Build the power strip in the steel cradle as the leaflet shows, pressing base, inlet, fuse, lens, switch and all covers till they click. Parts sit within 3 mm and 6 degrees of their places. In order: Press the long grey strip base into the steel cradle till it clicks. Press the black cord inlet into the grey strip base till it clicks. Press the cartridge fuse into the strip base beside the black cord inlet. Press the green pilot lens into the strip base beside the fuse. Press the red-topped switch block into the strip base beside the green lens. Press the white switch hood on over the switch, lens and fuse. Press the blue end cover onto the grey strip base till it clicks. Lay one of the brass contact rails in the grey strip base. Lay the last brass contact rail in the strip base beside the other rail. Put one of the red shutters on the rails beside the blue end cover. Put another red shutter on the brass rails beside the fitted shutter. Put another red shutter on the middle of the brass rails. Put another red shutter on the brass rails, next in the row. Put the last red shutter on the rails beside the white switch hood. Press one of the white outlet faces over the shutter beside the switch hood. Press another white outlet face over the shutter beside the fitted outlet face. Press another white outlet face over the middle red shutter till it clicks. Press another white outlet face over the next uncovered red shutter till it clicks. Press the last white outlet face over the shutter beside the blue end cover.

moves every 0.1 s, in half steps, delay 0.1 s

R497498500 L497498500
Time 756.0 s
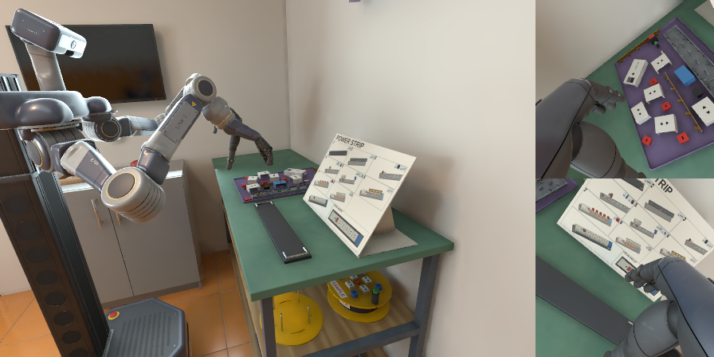C519 R483556435500600500595500530096t515488623i521606624m504606625r487607622l472604602e429552372 L453546549500600500405500470096t515512623i521394624m504394625r487393622l472396602e372540574

R497494500 L497494500
R497480500e501482502 L497480500e502482499
R497462500e501464502 L499462498e502464499
R497452500e501454502 L497452500e503454498
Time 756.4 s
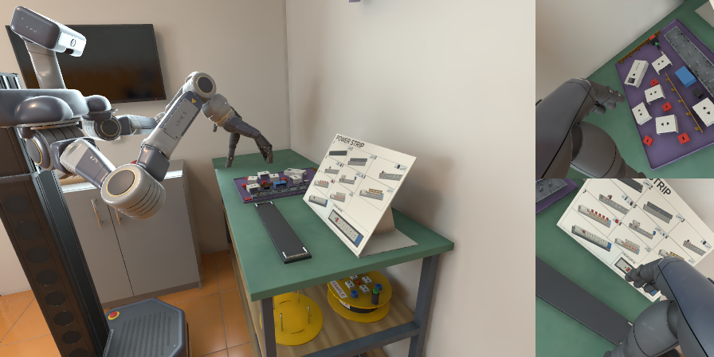C519 R483552435500600500595500530096t515488623i521606624m504606625r487607622l472604602e429547372 L453542549500600500405500470096t515512623i521394624m504394625r487393622l472396602e373535574

R497450500e502454503 L497452500e503454498
R499456498e501456502 L497456500e502458499
R500468500e497464500 L497468500e500466500
R497484500 L497484500e502480499
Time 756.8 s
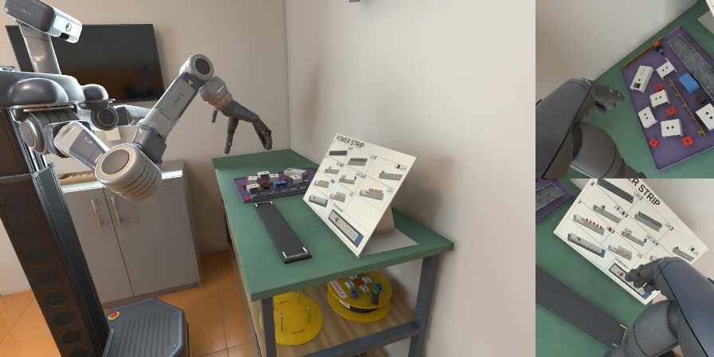C519 R483543435500600500595500530096t515488623i521606624m504606625r487607622l472604602e429540372 L453533549500600500405500470096t515512623i521394624m504394625r487393622l472396602e373528574

R497496500
hold
hold
hold
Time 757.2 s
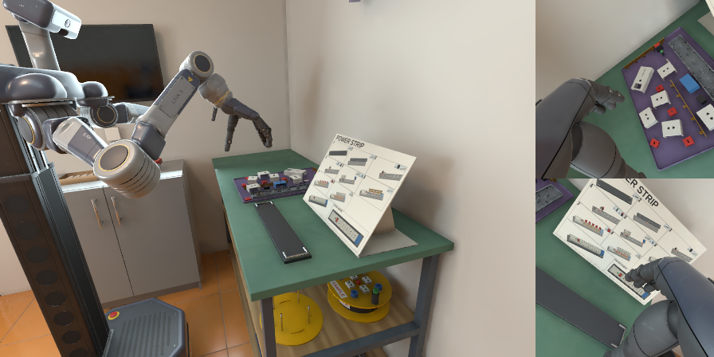C519 R483542435500600500595500530096t515488623i521606624m504606625r487607622l472604602e429538372 L453532549500600500405500470096t515512623i521394624m504394625r487393622l472396602e372526575

L497498500
Lr500501500
Li501500500m501500500r500518501l500505503
Li502500500r500547490l503533506
Li502500500m502500500r502563461l507560489
R497498500 Lr503544450l507557460
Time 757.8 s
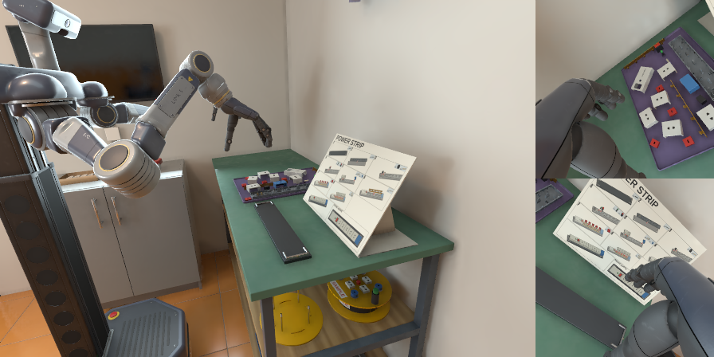C519 R483542435500600500595500530096t515488623i521606624m504606625r487607622l472604602e429538372 L453532549500600500405500470096t515512623i522395624m505394625r487415622l473406607e372526575

Lr502518458l502530455
Ll501506469
Ll501500491
R494498499 L495500503t500497501i501506501m500503500r500500497l501499496
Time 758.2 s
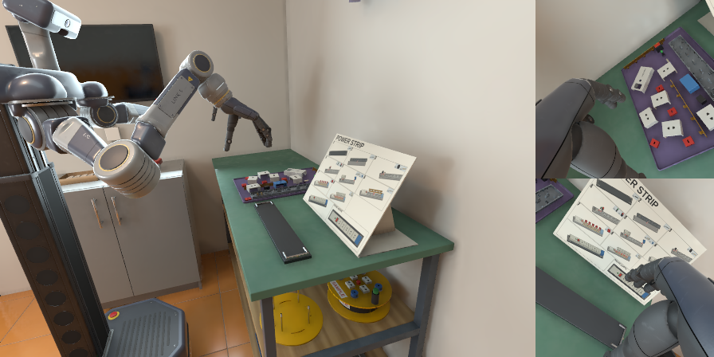C519 R483542435500600500595500530096t515488623i521606624m504606625r487607622l472604602e429538372 L453532549500600500405500470096t515512623i523394624m506394625r490460569l478462564e372526575

R473498490500498500500 L475504523496494501500t500489501i501515501m500512500
R444496481500496500500 L450508548492488503500t500489501i500514501m500512500l500499498
R423494474500492500500e471514466 L433512565488486504500t500488500i500511500m500512500
R410492471500492500500e461496445 L425514573486484505500t500494500i500504500m500505500
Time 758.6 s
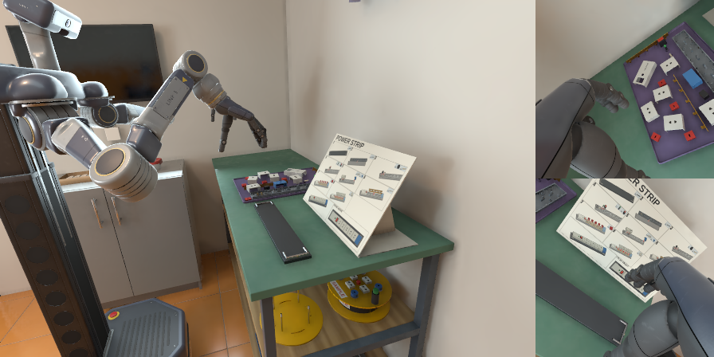C519 R478542433500600500595500532096t515488623i521606624m504606625r487607622l472604602e427540369 L448534554499600497406498465082t515503625i524408626m506404625r490460566l479461560e368528577

R405494467500492500500e448474427 L422516577486482505500t500494500i500503500m500505500
R404496465500490500500e437462422 L424516576486484505500t500496500i500501500m500501500
R405496467500490500500e434466432 L425518573485484503500t500489500i500504500m500505500r500500498l500500498e431522510
R404496468500492503500e434474442 L423518575485482503500t500498500i500501500m500501500r500500499l501500500e418508512
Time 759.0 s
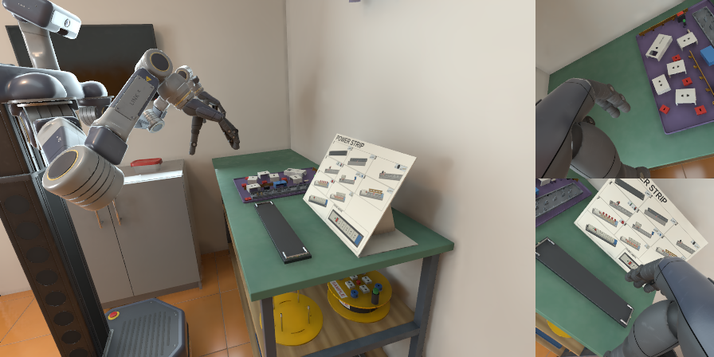C519 R458541426501600500593499538096t515488623i521606624m504606625r487607622l472604602e415536355 L432537570497599486411491455069t515495624i524413626m506410625r490460566l479461560e352535581

R405494467500492503500e430480449 L424516576487482502500t500501500i500499500m500502500r500500501e420504508
R408494467501490502500e425484453 L422516577487482502500i500498500r500500501l500500501e430510498
R419496472501492502500e435500468 L423516575487484502500
R432498477500494503500e453510479 L423516575487484502500
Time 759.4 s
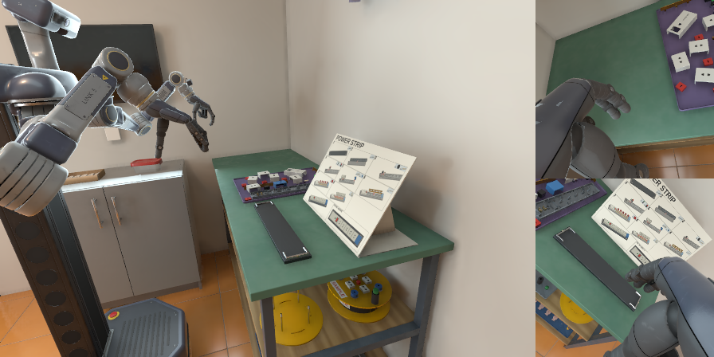C519 R438540419501600500590499544096t515488623i521606624m504606625r487607622l472604602e399532343 L415541587498597475418484445065t515493624i524413626m506412625r490460566l479461560e335537582

R458498486500496503500e473506490 L426516575487482502500
L426518575486482500500
L424518576486484500500
L423516575486484500500
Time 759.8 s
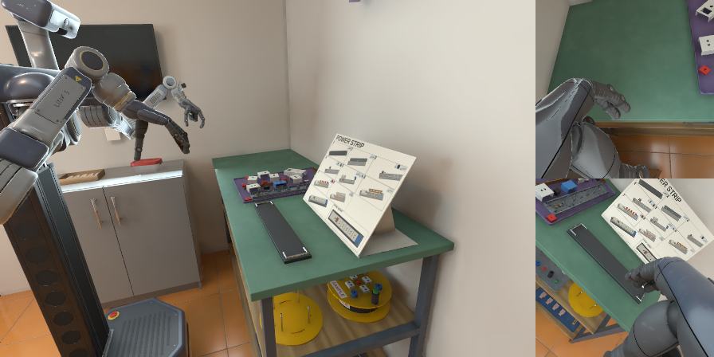C519 R429540416501600500589499546096t515488623i521606624m504606625r487607622l472604602e392533341 L397545605502593463427476436066t515494624i524413626m506413625r490460566l478461560e323541580

L422516573487482499500
L420516574487482499500e470488496
L423516575487482499500e476480500
L425516573487482499500e485476503
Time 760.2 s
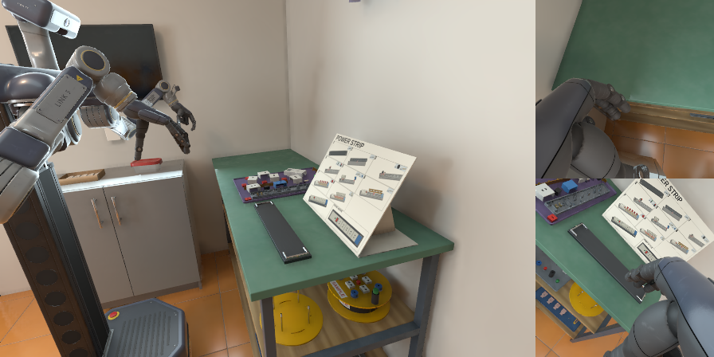C519 R429540416500600500589500546096t515488623i521606624m504606625r487607622l472604602e392533341 L383549619507589454435469431066t515494624i524413626m506413625r490460566l478461560e318540579

L430516567489484498500e491476504
L439512556490488497500
L462506532494492499500
L487500509
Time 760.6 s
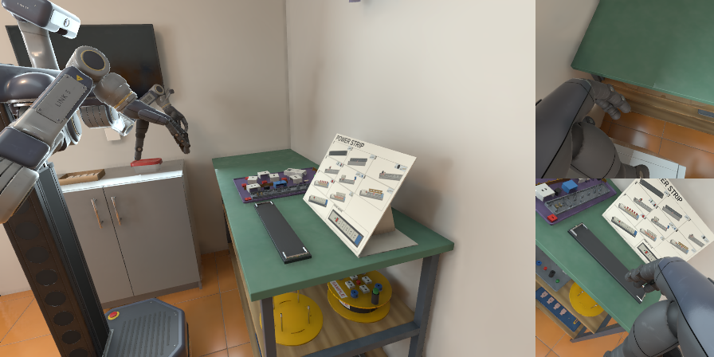C519 R429540416500600500589500546096t515488623i521606624m504606625r487607622l472604602e392533341 L368552634514584447442463427066t515494624i524413626m506413625r490460566l478461560e316534580

L499498498
hold
hold
hold
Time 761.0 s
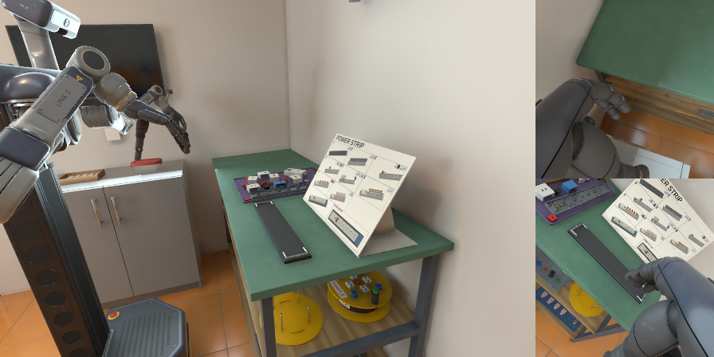C519 R429540416500600500589500546096t515488623i521606624m504606625r487607622l472604602e393533341 L366552636514583447443463426066t515494624i524413626m506413625r490460566l478461560e316533580

R498500497
R497498495 L498496497
hold
hold
L499498498
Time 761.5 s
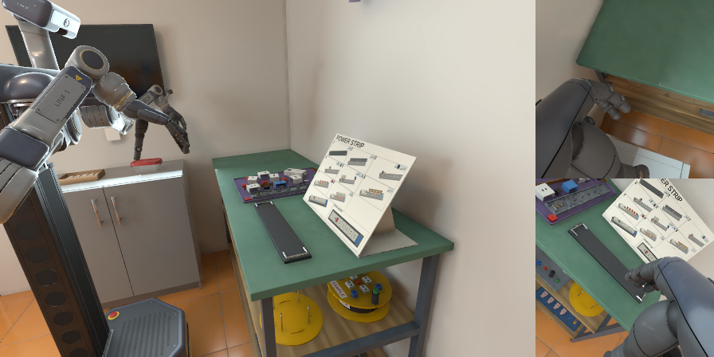C519 R428539416500600500589500546096t515488623i521606624m504606625r487607622l472604602e392533340 L366552635514583447443463426066t515494624i524413626m506413625r490460566l478461560e315533580

hold
B502498498
B507493493
B516484485
B525475477
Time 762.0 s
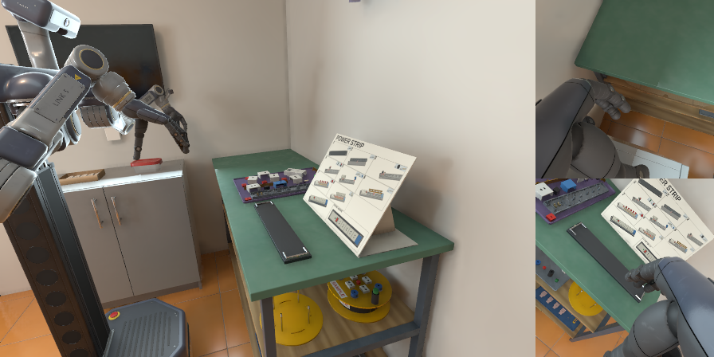C519 R429539415500600500589500545096t515488623i521606624m504606625r487607622l472604602e393533339 L369552635514583447443463427066t515494624i524413626m506413625r490460566l478461560e318533580

B532468470
B537462465
B541457461
B543454458
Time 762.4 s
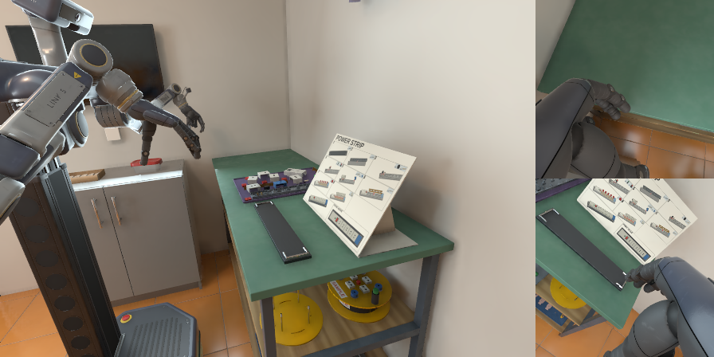C519 R444539394500600500593500536096t515488623i521606624m504606625r487607622l472604602e401533320 L407552619508583446436463433066t515494624i524413626m506413625r490460566l478461560e355534568

R496500498 B544454458
B543456459
B540459462
B535464466
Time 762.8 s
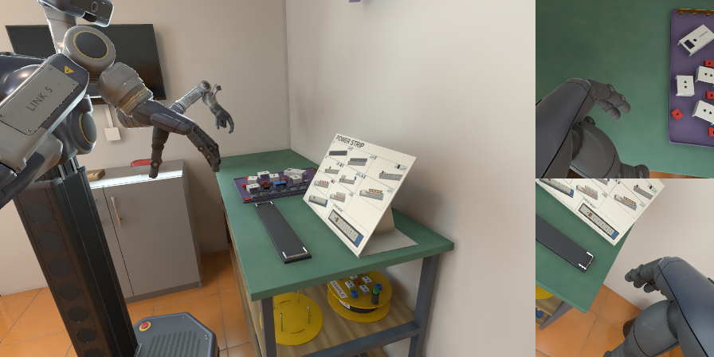C519 R458540370500600500597500526096t515488623i521606624m504606625r487607622l472604602e406533304 L446552598502584445429463441066t515494624i524413626m506413625r490460566l478461560e384533555

B528471473
B521479480
B513487488
hold
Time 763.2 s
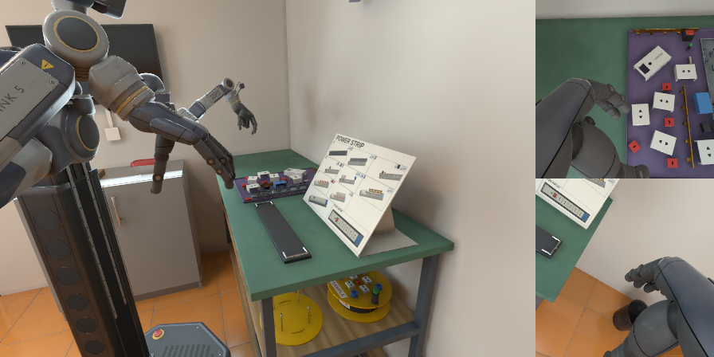C519 R467540349500600500599500517096t515488623i521606624m504606625r487607622l472604602e409533288 L475552577497584445424463447066t515494624i524413626m506413625r490460566l478461560e410533540

hold
hold
hold
hold
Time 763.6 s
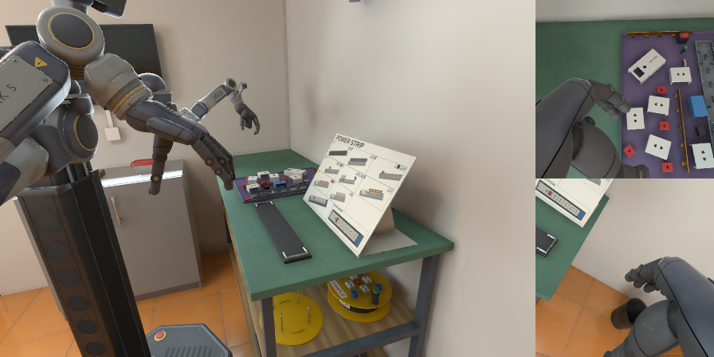C519 R466539349500600500599500517096t515488623i521606624m504606625r487607622l472604602e409533288 L475552577497583445423463447066t515494624i524413626m506413625r490460566l478461560e411533540

hold
hold
hold
hold
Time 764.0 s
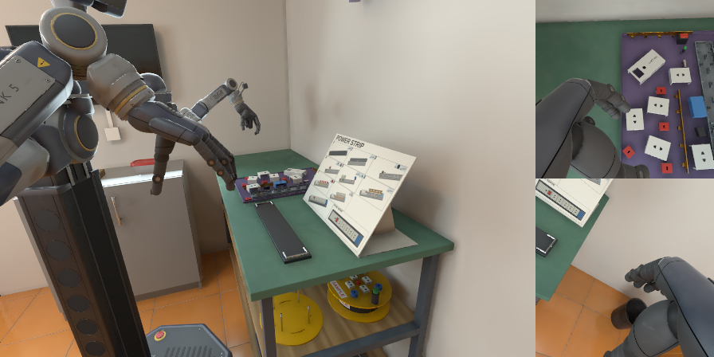C519 R467540349500600500599500517096t515488623i521606624m504606625r487607622l472604602e409533288 L476552577497584445423463447066t515494624i524413626m506413625r490460566l478461560e411533540

hold
B499501498
B496507490
B491517477
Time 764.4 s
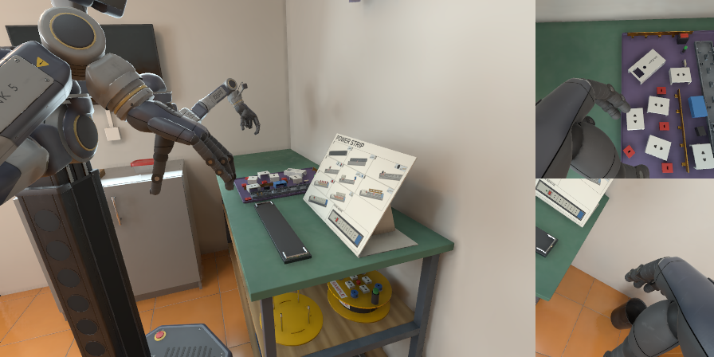C519 R467539349500600500599500516096t515488623i521606624m504606625r487607622l472604602e409533288 L476552577497584445423463448066t515494624i524413626m506413625r490460566l478461560e411533540

B485528463
B479537450
B476545440
B474550432
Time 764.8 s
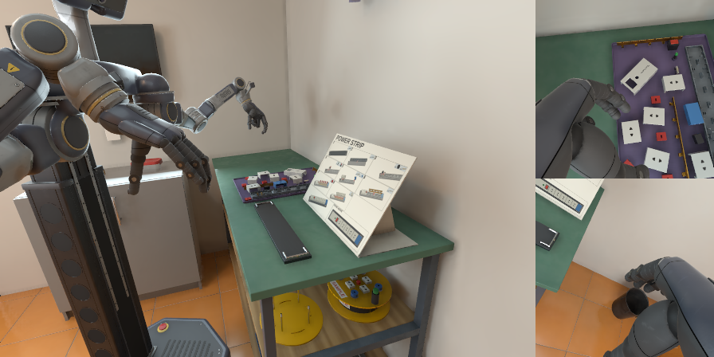C519 R454540351500600500600500506096t515488623i521606624m504606625r487607622l472604602e390533298 L487552577491584446418463456066t515494624i524413626m506413625r490460566l478461560e418533548

B473553428
B472554427
B473553429
B475549434
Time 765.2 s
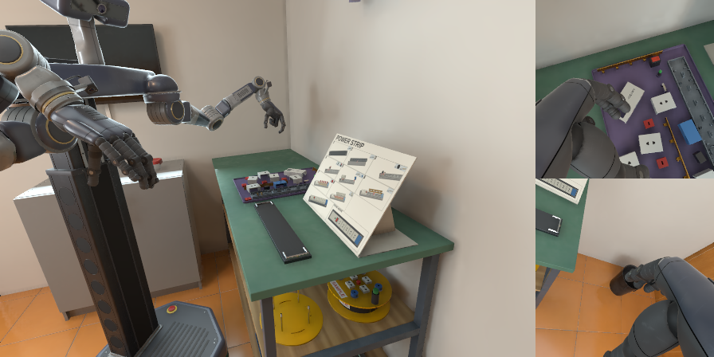C519 R425539364500600500598500482096t515488623i521606624m504606625r487607622l472604602e346533331 L511552575479584449410463477066t515494624i524413626m506413625r490460566l478461560e440533565

B478542443
B482534454
B487525466
B492514480
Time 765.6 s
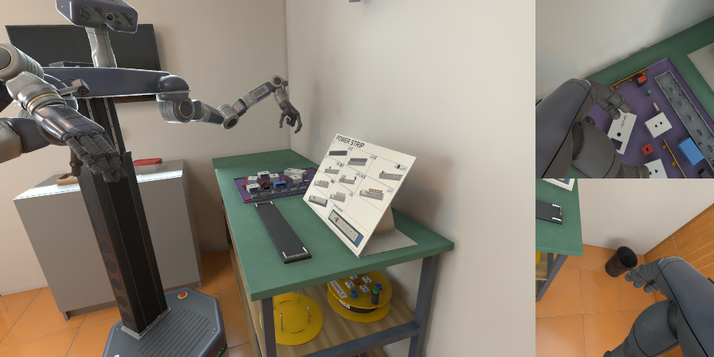C519 R410539376500600500595500468096t515488623i521606624m504606625r487607622l472604602e330533350 L526552572471583453408463490066t515494624i524413626m506413625r490460566l478461560e451533570

hold
hold
hold
hold
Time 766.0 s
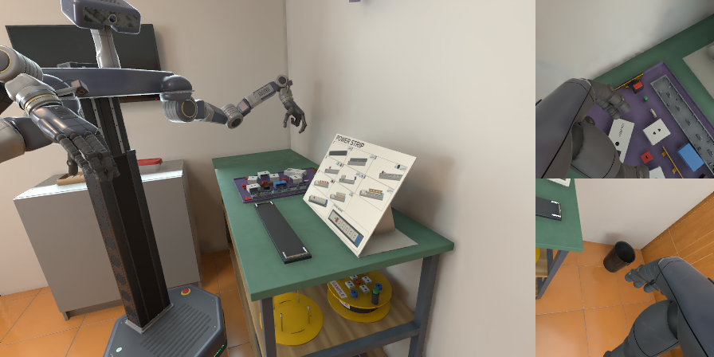C519 R406540378500600500593500464096t515488623i521606624m504606625r487607622l472604602e325533355 L529552569470584454407463494066t515494624i524413626m506413625r490460566l478461560e455533571

hold
hold
hold
hold
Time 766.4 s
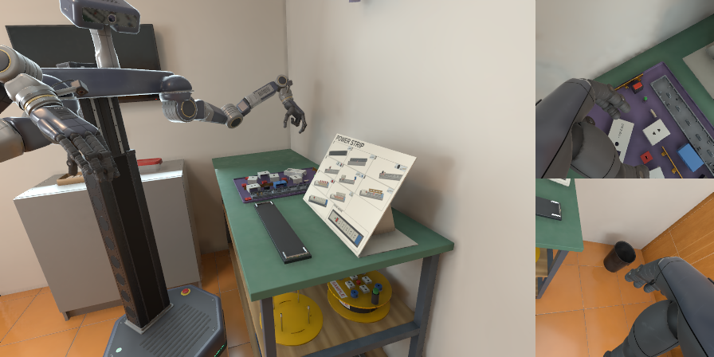C519 R406539378500600500593500464096t515488623i521606624m504606625r487607622l472604602e326533355 L530552570470583454407463494066t515494624i524413626m506413625r490460566l478461560e455533571

hold
hold
L496510483505514497500
L494520467509528491500
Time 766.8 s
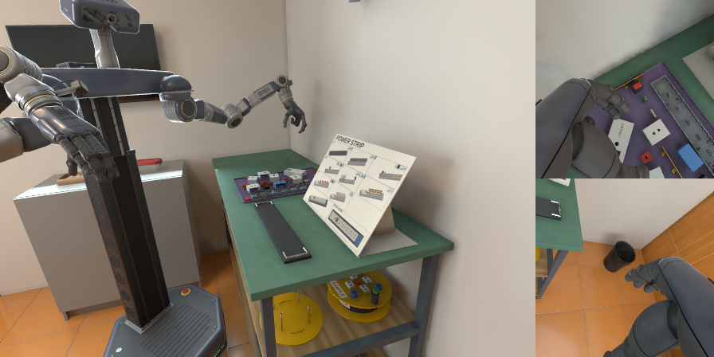C519 R406539378500600500593500464096t515488623i521606624m504606625r487607622l472604602e326533355 L529552570469584455407463494066t515494624i524413626m506413625r490460566l478461560e455534571

L497526461510534490500
L497526461510534490500
L494526460507534490500
L492526461507534490500
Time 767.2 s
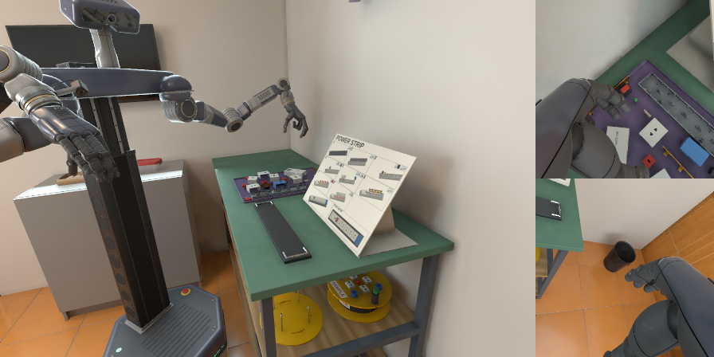C519 R406539378500600500593500464096t515488623i521606624m504606625r487607622l472604602e326533355 L529559562466589470406470516066t515494624i524413626m506413625r490460566l478461560e454540569

L493526463506534488500
L493526463506534488500
L493528463506532488500
L492530461505532487500e491524494
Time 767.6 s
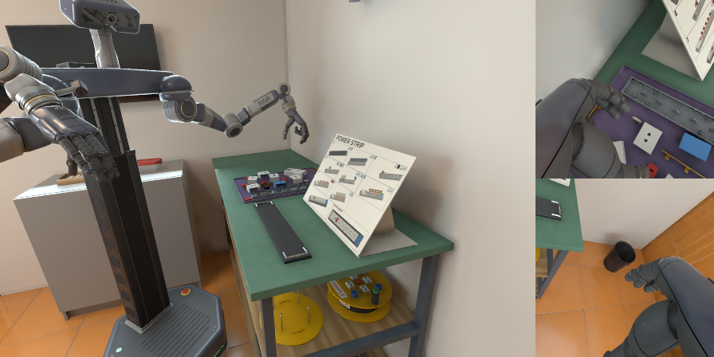C519 R406539378500600500593500464096t515488623i521606624m504606625r487607622l472604602e326533355 L528564555467593482410475535066t515494624i524413626m506413625r490460566l478461560e454545568

L492530461504534488500
L493530463504534488500
L493532463502534486500
L493532463502532486500
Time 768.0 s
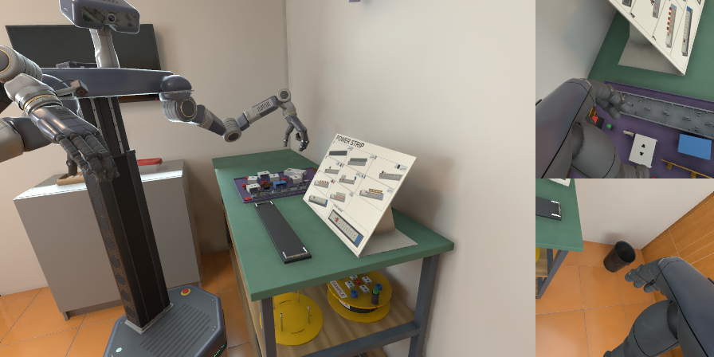C519 R406539378500600500593500464096t515488623i521606624m504606625r487607622l472604602e326533355 L527572546474596494421483559066t515494624i524413626m506413625r490460566l478461560e452552565

L492534464500532486500
L492536464500534486500
L493538466500534486500
L493538466498534487500
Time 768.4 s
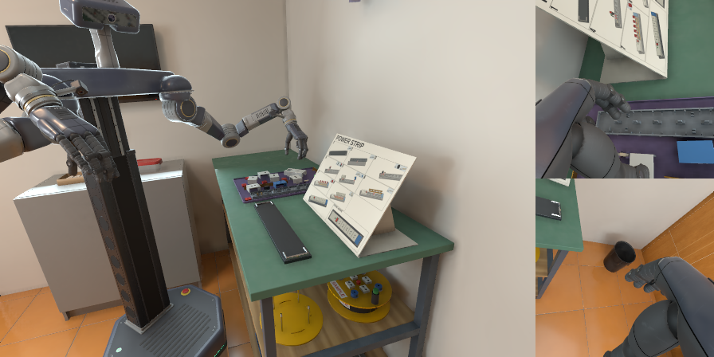C519 R406539378500600500593500464096t515488623i521606624m504606625r487607622l472604602e326533355 L526579539483598499435489575066t515494624i524413626m506413625r490460566l478461560e451556563

L493540466498532487500e492522489
L493544466498532487500e492520489
L492550469496532488500
L494552470496532488500
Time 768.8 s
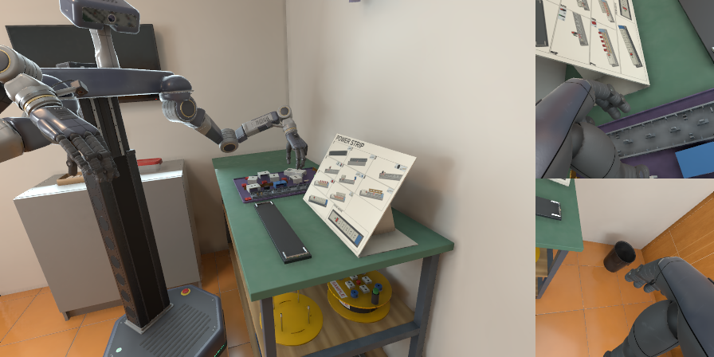C519 R406539378500600500593500464096t515488623i521606624m504606625r487607622l472604602e326533355 L526588532493600501455496589066t515494624i524413626m506413625r490460566l478461560e449562560

L494550477496526491500
L495542486495516493500
L497524495498508497500
L497508500
